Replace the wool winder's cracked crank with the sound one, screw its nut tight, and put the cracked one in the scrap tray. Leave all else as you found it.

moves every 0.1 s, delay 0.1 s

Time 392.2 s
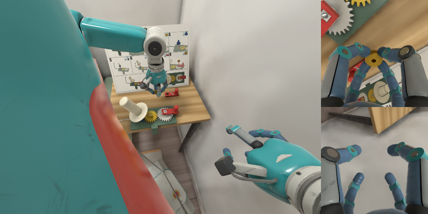C553 R550562268510576564578454543056t500465623i534500623m500534623r466500623e532544166 L502589332500600501406500466019t500516621i517500621m500483622r485500621e430523329 E554554

L518495461500477500500
L515496467500481500500
L511498476500486500500
L507499486499492500500
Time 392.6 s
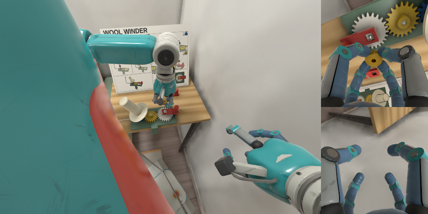C553 R550562268510576564578454543056t500465623i534500623m500534623r466500623e532544166 L509586318500600501419501441019t500516621i517500621m500483622r484500621e436531321 E554554

L503500494
L501501498500499500500
hold
hold
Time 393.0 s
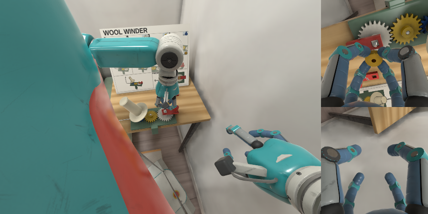C553 R550562268510576564578454543056t500465623i534500623m500534623r466500623e532544166 L510586316500600500421500438019t500516621i517500621m500483622r484500621e437532319 E554554

L498511500
L497520500
L497519499
L499514499
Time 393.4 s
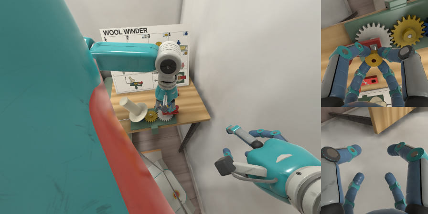C553 R550562268510576564578454543056t500465623i534500623m500534623r466500623e532544166 L509592316500600500421500438019t500516621i517500621m500483622r484500621e436533318 E554554

L499511500
L499509500
hold
hold
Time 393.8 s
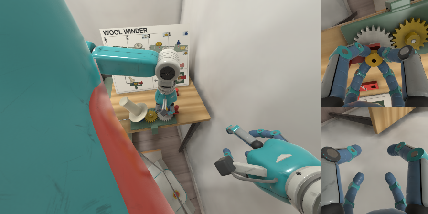C553 R550562268510576564578454543056t500465623i534500623m500534623r466500623e532544166 L509595316500600500421500438019t500516621i517500621m500483622r484500621e436533317 E554554

L500502500499522500500t500472479i461500467m500540463r538500467
L500502500499545500500t500476483i466500474m500536471r533500474
L500502500500554500500t500476484i466500475r532500475
L500502500500555500500t500473481i463500470m500539466r536500470
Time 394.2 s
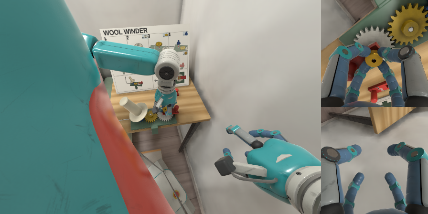C553 R550562268510576564578454543056t500465623i534500623m500534623r466500623e532544166 L509595316500600500401500487019t500516621i517500621m500483622r484500621e438528325 E554554

L500501499499554500500t500470477i460500464m500541460r539500464
L500501499499554500500t500468473i458500458m500543454r541500458
L500502499500554500500t500471478i461500466m500540462r538500466
L500501499500554500500t500476484i467500475m500535472r532500475
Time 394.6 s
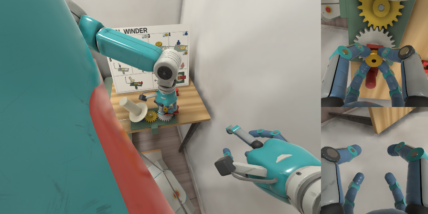C553 R550562268510576564578454543056t500465623i534500623m500534623r466500623e532544166 L509595316500600500422500563019t500516621i517500621m500484622r485500621e442521335 E554554

L500501499499554500500t500475482i465500472m500537469r534500472
L500501499499554500500i465500473m500537470r534500473
L500501499499554499500t500476484i467500475m500535472r533500475
L500501499500554499500
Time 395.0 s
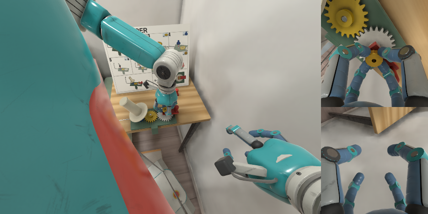C553 R550562268510576564578454543056t500465623i534500623m500534623r466500623e532544166 L509595316500600500493500600019t500516621i517500621m500484622r484500621e447513342 E554554

L500501499500554500500
L500501499500555500500
L500501499500554500500
L500501499500554500500
